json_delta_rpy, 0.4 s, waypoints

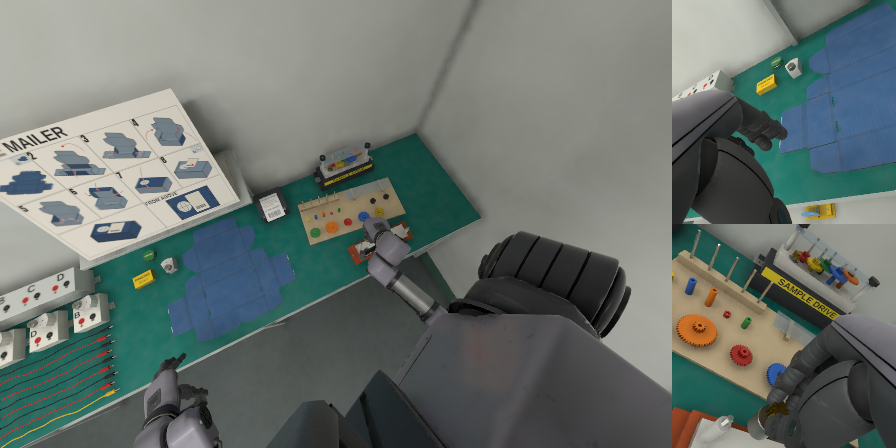R 283 -317 932, 0 0 -100, 82 -57 1, 5, tips 14 36 124, 21 57 126, 5 56 125, -11 51 122, -29 52 109. L 381 347 1005, 0 0 -100, -100 0 0, 96, tips 15 12 123, 26 -105 124, 5 -106 125, -16 -106 122, -40 -102 103. Base. Camera 197 -41 1727, 24 -27 -93, -74 -67 0

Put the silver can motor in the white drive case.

{"right": {"position": {"x": -20.8, "y": 18.8, "z": -2.8}, "rotation": {"roll": 0.2, "pitch": 0.0, "yaw": 0.0}, "grip": 0.00, "thumb": {"thumb_x": 2.5, "thumb_y": 14.7, "thumb_z": -4.9}, "index": {"index_x": -1.0, "index_y": -10.6, "index_z": -4.0}, "middle": {"middle_x": 0.0, "middle_y": -3.9, "middle_z": -1.9}, "ring": {"ring_x": -0.4, "ring_y": -0.1, "ring_z": 0.0}, "little": {"little_x": -0.2, "little_y": 0.6, "little_z": 0.0}}, "left": {"position": {"x": 0.3, "y": -0.3, "z": -0.3}, "rotation": {"roll": 0.0, "pitch": -0.1, "yaw": 0.0}}, "base": {"forward": 0.3, "left": 0.2, "turn_left": 0.0}}
